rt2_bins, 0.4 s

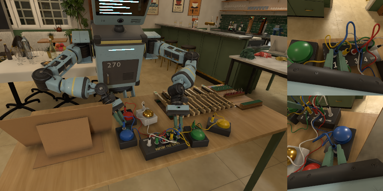R 534 -88 82, 61 39 -69, 51 -86 -3, 12. L 678 168 87, 68 -22 -70, -30 -95 1, 12. Base. Camera 1207 -208 602, -84 29 -47, 32 95 2

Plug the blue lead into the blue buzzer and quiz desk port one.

0 128 128 120 128 128 128 255 128 128 120 128 128 128 255 128 128 128
